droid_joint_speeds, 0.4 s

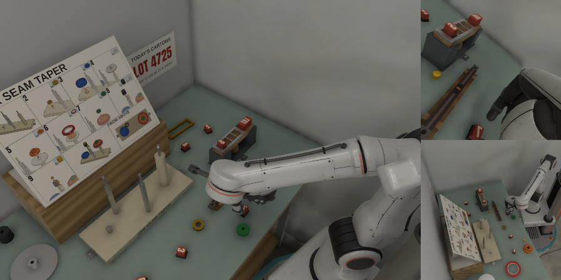R joints -49 -14 123 -68 117 90, 340 142 61, -1 0 -100, 23 -97 0, 21, tips 22 36 176, 21 95 178, 9 62 105, -14 57 94, -31 55 85. Torso joints 252. Camera -52 585 920, 55 -44 -71, -63 -78 -1

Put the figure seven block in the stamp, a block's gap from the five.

[0.03, 0.07, 0.11, 0.13, -0.23, 0.20, 0.88, -0.002, 0.008, -0.002, 0.001, -0.006, 0.000, 0.000, 0.000, 0.000, 0.000, 0.001, -0.002, 0.000, 0.000, 0.000, 0.000]
